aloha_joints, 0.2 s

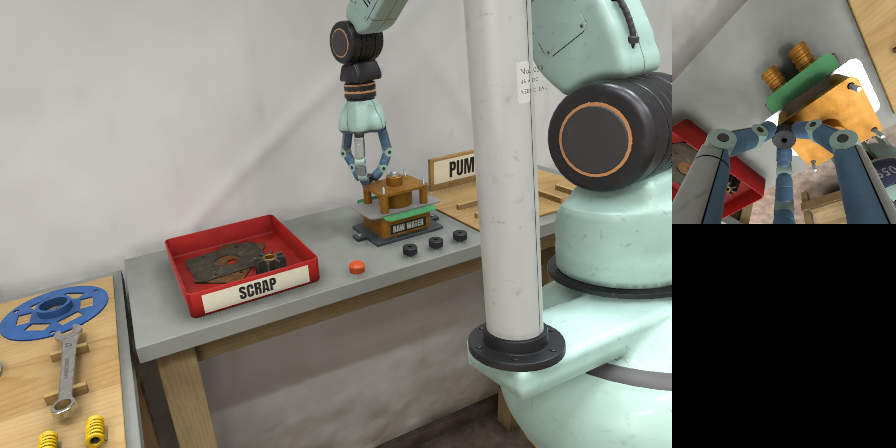R joints -11 21 105 -2 47 169, 454 87 110, -1 0 -100, -92 -38 1, 20, tips 0 -18 146, 15 9 146, -16 9 147. Torso joints 280. Base. Camera -411 515 408, 86 -35 -38, -41 -91 -9
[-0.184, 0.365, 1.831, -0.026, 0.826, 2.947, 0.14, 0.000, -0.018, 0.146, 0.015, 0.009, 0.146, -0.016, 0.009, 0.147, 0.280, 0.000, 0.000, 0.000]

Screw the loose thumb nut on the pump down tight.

[-0.185, 0.366, 1.830, -0.030, 0.828, 2.748, 0.15, 0.000, -0.020, 0.146, 0.017, 0.010, 0.146, -0.017, 0.010, 0.147, 0.280, 0.000, 0.000, 0.000]
